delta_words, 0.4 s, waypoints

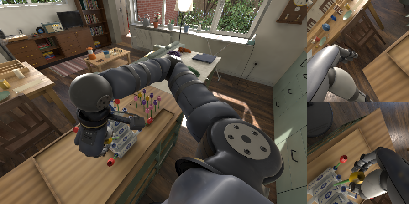R -151 358 197, -4 83 55, -38 50 -78, 20, tips 15 29 125, 24 63 125, 6 65 125, -10 43 56, -22 42 51. L -553 253 42, 0 100 0, 72 0 -70, 96, tips 15 12 123, 21 -106 124, 4 -106 125, -13 -107 122, -28 -104 102. Base. Head -46 43. Camera 707, 0 68 73, 100 0 0

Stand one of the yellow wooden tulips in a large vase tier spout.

R left 21 down 43 near 20 tipaway 1 ccw 7 tipright 1 close 15t501518494i499492498m500491496r500500500l500500500 L right 0 B500500500 E500500
